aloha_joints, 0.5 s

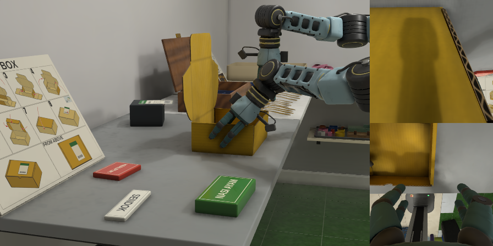R joints 81 17 -72 65 -108 102 -47, 566 -107 937, 1 -7 -100, 4 -100 7, 98, tips 19 -57 131, 19 57 131, -19 57 131, -19 -57 131. L joints 58 19 -68 74 -156 69 142, 662 109 839, 64 8 -76, 0 99 10, 20, tips 18 17 128, 19 -19 127, -19 -10 127, -19 19 130. Torso joints 659. Base. Camera 372 1392 1139, 28 -94 -19, -96 -29 -1
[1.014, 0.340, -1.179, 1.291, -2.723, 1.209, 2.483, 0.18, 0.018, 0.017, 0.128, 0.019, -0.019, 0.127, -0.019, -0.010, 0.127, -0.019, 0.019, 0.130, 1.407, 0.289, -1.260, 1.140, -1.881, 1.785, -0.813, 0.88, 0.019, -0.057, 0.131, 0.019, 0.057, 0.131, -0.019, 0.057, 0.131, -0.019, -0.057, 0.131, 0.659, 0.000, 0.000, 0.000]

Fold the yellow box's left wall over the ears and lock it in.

[1.041, 0.344, -1.130, 1.267, -2.587, 1.244, 2.412, 0.23, 0.018, 0.019, 0.128, 0.019, -0.023, 0.127, -0.019, -0.016, 0.128, -0.019, 0.020, 0.130, 1.408, 0.295, -1.257, 1.155, -1.879, 1.790, -0.806, 0.88, 0.019, -0.058, 0.131, 0.019, 0.057, 0.131, -0.019, 0.057, 0.131, -0.019, -0.058, 0.131, 0.658, 0.000, 0.000, 0.000]
